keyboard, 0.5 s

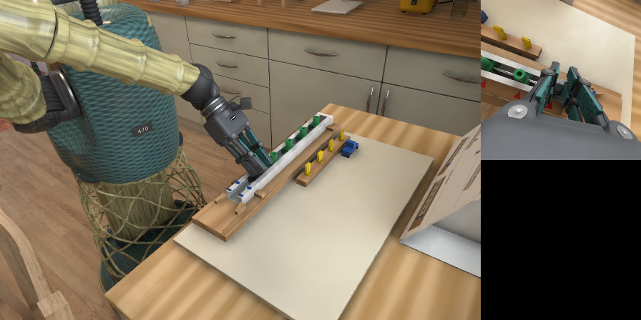R 1 492 656, 56 74 -37, -56 0 -83, 17. Base. Camera 587, -5 59 81, 100 8 0

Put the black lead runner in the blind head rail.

> z13
